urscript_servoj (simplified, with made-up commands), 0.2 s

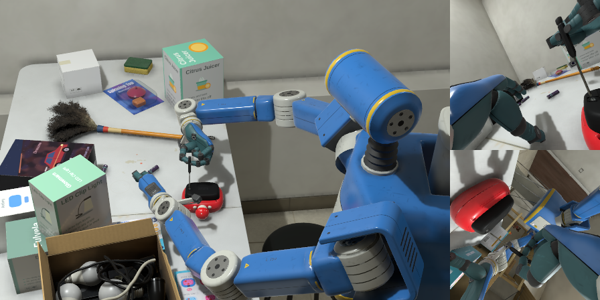R joints 37 62 -39 58 -22 110 -10, 524 -307 147, 33 94 -3, -94 33 2, 0, tips 18 37 107, 20 53 108, 7 45 62. L joints 63 3 -68 55 9 -9 71, 635 -290 50, 21 -62 -76, -65 49 -58, 85, tips 15 3 124, 21 -97 125, 4 -97 125. Torso joints 503. Base. Camera 262 1217 1363, 8 -79 -60, -99 -11 0
right: servoj([0.6439, 1.0776, -0.6722, 1.0194, -0.3775, 1.9223, -0.1745])
right: rq_move(255)
right: set_thumb([0.018, 0.037, 0.107])
right: set_index([0.020, 0.053, 0.108])
right: set_middle([0.007, 0.045, 0.062])
left: servoj([1.0985, 0.0461, -1.1856, 0.9565, 0.1542, -0.1573, 1.2367])
left: rq_move(30)
left: set_thumb([0.015, 0.003, 0.124])
left: set_index([0.021, -0.097, 0.125])
left: set_middle([0.004, -0.097, 0.125])
set_torso([0.503])
set_base([0.000, 0.000, 0.0000])

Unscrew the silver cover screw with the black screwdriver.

right: servoj([0.5266, 1.1576, -0.6162, 1.1790, -0.3194, 1.7348, -0.1662])
right: set_thumb([0.019, 0.041, 0.105])
right: set_index([0.021, 0.047, 0.103])
left: servoj([1.0971, 0.0465, -1.1845, 0.9597, 0.1525, -0.1599, 1.2360])
